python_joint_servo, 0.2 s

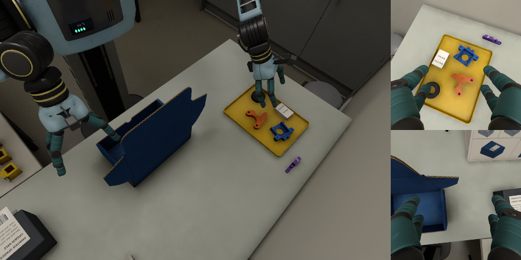R joints 109 57 -90 116 -95 89 -35, 497 -207 235, 41 -2 -91, 7 -100 6, 112, tips 19 -66 131, 19 66 131, -19 66 131, -19 -66 131. L joints 97 59 -97 97 -116 76 -20, 597 349 145, 47 25 -85, 47 -88 0, 88, tips 19 52 131, 19 -52 131, -19 -52 131, -19 52 131. Torso joints 612. Base. Camera 820 -186 739, -37 35 -86, 61 79 6
right.servo_j([1.905, 0.989, -1.567, 2.024, -1.658, 1.548, -0.619])
right.gripper.move(0.112)
right.move_thumb(0.019, -0.066, 0.131)
right.move_index(0.019, 0.066, 0.131)
right.move_middle(-0.019, 0.066, 0.131)
right.move_ring(-0.019, -0.066, 0.131)
left.servo_j([1.697, 1.035, -1.692, 1.697, -2.032, 1.334, -0.353])
left.gripper.move(0.088)
left.move_thumb(0.019, 0.052, 0.131)
left.move_index(0.019, -0.052, 0.131)
left.move_middle(-0.019, -0.052, 0.131)
left.move_ring(-0.019, 0.052, 0.131)
torso.move(0.612)
base.move(0.000, 0.000, 0.000)

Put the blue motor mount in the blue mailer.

right.servo_j([1.908, 0.987, -1.565, 2.020, -1.653, 1.552, -0.621])
left.servo_j([1.701, 1.005, -1.742, 1.591, -1.978, 1.196, -0.534])
left.gripper.move(0.091)
left.move_thumb(0.019, 0.053, 0.131)
left.move_index(0.019, -0.054, 0.131)
left.move_middle(-0.019, -0.054, 0.131)
left.move_ring(-0.019, 0.053, 0.131)
torso.move(0.609)
